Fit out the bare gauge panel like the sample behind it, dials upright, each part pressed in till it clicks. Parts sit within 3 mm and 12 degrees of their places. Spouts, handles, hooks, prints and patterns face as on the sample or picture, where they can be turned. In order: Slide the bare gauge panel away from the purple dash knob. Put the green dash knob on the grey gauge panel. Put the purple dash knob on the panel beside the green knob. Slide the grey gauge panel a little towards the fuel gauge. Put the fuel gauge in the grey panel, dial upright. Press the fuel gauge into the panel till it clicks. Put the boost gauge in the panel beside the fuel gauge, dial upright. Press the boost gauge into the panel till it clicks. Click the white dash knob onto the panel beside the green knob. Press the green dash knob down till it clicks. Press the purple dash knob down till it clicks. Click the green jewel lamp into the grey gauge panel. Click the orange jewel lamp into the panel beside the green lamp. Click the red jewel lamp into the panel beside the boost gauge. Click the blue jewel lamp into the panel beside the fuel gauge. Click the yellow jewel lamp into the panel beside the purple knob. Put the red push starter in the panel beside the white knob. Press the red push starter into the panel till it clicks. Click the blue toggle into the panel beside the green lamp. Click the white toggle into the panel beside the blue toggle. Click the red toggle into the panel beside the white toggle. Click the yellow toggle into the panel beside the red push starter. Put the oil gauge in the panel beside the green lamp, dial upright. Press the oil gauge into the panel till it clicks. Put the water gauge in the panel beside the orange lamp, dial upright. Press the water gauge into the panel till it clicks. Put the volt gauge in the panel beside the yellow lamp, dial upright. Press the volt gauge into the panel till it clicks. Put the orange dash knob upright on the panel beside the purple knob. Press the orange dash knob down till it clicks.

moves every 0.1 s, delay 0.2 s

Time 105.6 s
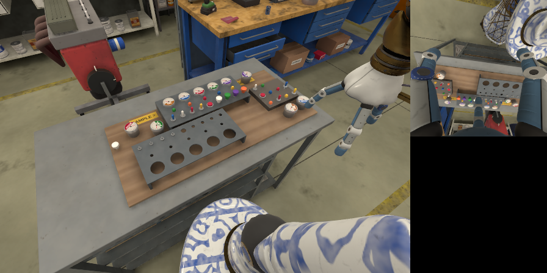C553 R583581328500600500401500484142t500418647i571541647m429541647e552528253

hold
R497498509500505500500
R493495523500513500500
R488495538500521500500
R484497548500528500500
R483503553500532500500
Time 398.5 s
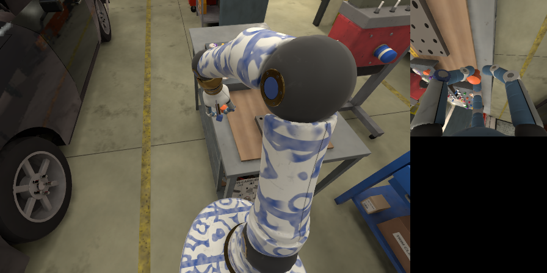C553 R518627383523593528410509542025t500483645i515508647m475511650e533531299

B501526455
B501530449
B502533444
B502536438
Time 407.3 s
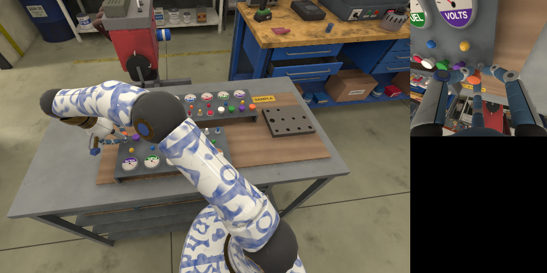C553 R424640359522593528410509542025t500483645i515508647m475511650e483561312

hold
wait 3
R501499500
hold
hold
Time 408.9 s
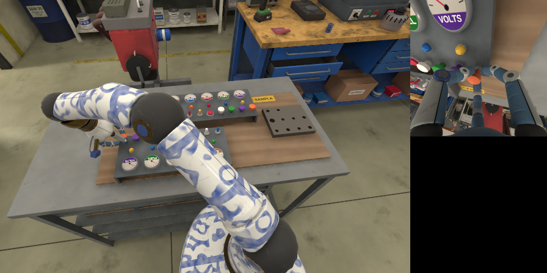C553 R423644358522593528410508542025t500483645i515508647m475511650e482562312

hold
Rt500489500m497502500
Rt500491498m496502500
Rt500492497m495503500
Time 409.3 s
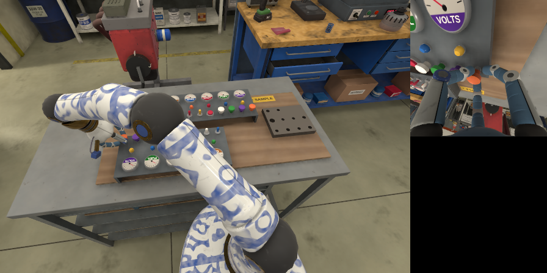C553 R423644358522593528410508542026t500482645i515508647m474511650e482562312

Rt500491499
Rt500494502m500502499
Rt500496504m502502498
Rt500499503m502502498
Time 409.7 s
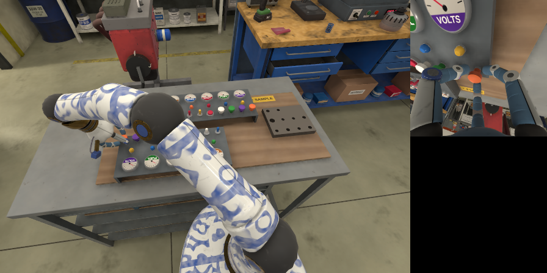C553 R423644358522593528410508542038t500469644i515508647m471514649e482562312

Rm501501498
hold
Rt500499500m500501499
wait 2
R500491500
R500483500
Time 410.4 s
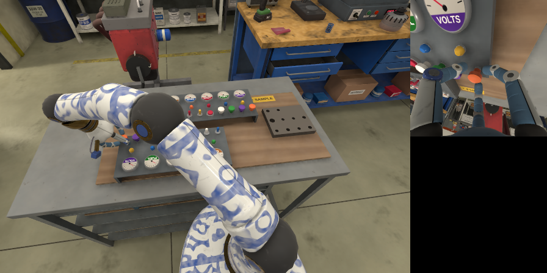C553 R423644358522593528410508542038t500468646i515508647m473516647e482562312

R500487500
hold
hold
hold
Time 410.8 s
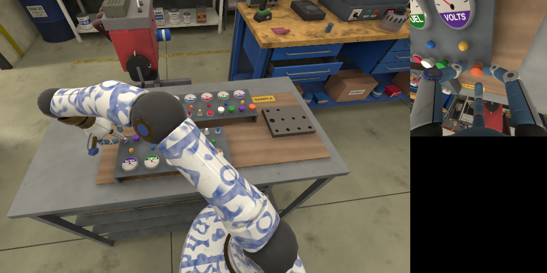C553 R423639359522593528410508542038t500468646i515508647m473516647e483561312

R501495500497500502500t500502501i497498500m503498500
R501490501494499505500t500508501i495497500m508495500
R502487502491499507500t500512500m511494500
R503487503489499509500t500513500m511493500
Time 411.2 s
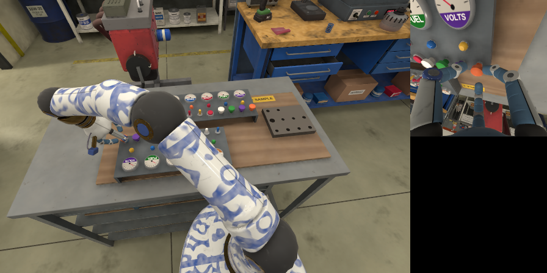C553 R423638359520595525409508542036t500469647i514508647m474515647e485560313

R505491506487498510500t500513500m511493500
R507496508487498510500t500503499i496498498m504497498
R506503507490499508500t500510495i487493492m513493493e517503518
R503508505493500506500t500504500i501500500m504498500
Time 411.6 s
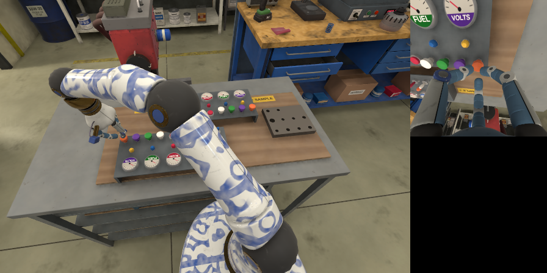C553 R424634360507599509408503539013t500484647i510506647m486508647e493558319

R501508502496500503500t500508497i494496496m509495496
Rt500512494i486492490m516491490
R500501500t500500501i504503502m499501501
Rt500499501i500501501m500501501
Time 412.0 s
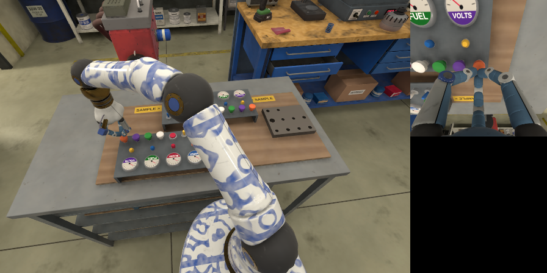C553 R425637361500600500408500538000t500491644i505502644m493503644e496560323

Rt500497502i505503503m497503503
Rt500502499i497499499m503499499
R500500499t500500501i503502501m499501501
R500503500t500500501
R500507500
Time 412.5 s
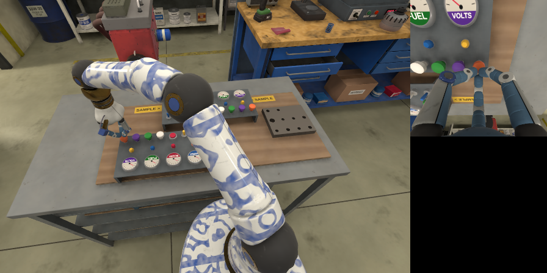C553 R425637361500600500408500538002t500490645i507504645m492505646e496560323

R500509501
R501509500
R501509500
R500511500m498501501
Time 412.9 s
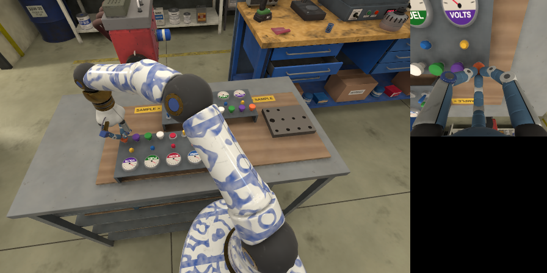C553 R425639362500600501408500538004t500489647i509505646m492505646e495560323

R500511500i502501502m497502502
Ri502502503
Rm496503503
Ri503502503
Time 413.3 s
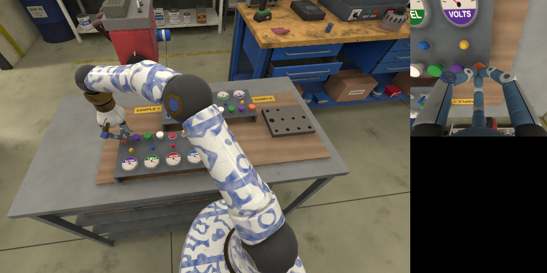C553 R425640362499600501408499538003t500489647i507504645m492504645e495560324

R500508500t500496500i507504503m492505503
R501496500499501499500t500489500i513508503m486509503
R502480500499502499500t500481500i521512503m479513503
R509461500500504500500t500482500i522513501m479513501
R518453498500506500500t500483500i516509499m485509499
R529458497500507500500t500485500i513507499m488507499
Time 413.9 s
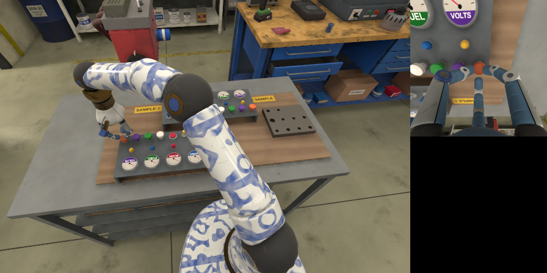C553 R426634361500600500408500540034t500476647i521512648m478513648e498557321

R539466496500508500500t500489500
R548476494499508500500
R551486494499508499500
R554493494499508499500
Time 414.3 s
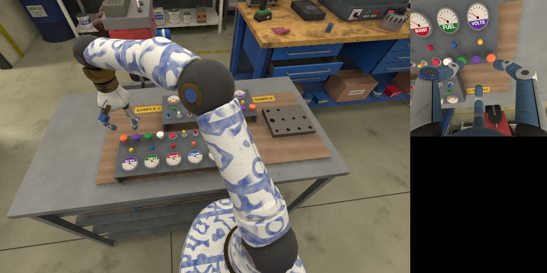C553 R440617360499600500413499550067t500458647i536521647m464521647e510544315

R555497494500508499500
R556499494500508499500
R554501495499507499500
R554501495499507499500
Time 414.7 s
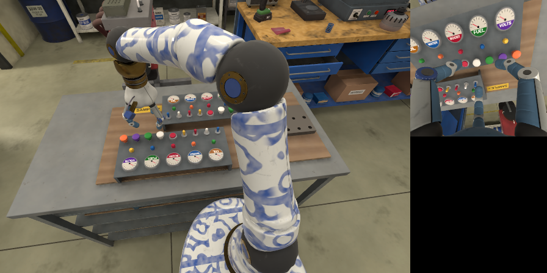C553 R466615358499600501421499561070t500457647i537521647m463522647e524534303

R554500495499508499500
R554500494500508500500
R554500494500508499500
R555500494499508499500
